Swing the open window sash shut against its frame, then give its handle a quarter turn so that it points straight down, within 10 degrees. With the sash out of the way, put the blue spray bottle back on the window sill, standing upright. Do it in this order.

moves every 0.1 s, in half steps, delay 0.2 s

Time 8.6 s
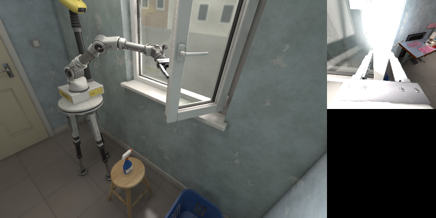C533 R517571440540529413409500458047e406547498

R504500506502492501528
hold
R503500503500494500500
hold
hold
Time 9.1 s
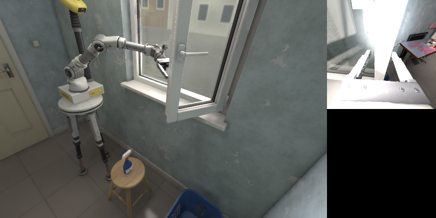C533 R518571441542529414410500456075e406546498

hold
R498498505
R494496513502498501500
R485490528502494501500
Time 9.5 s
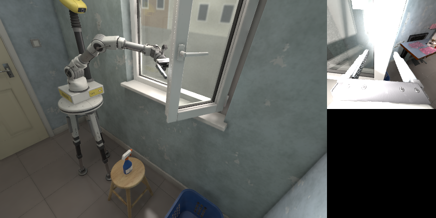C533 R517571441543529414410500455075e405546498

R475482541502488501500
R465478539501480503460
R456478519502470505460
R452482495502464505460
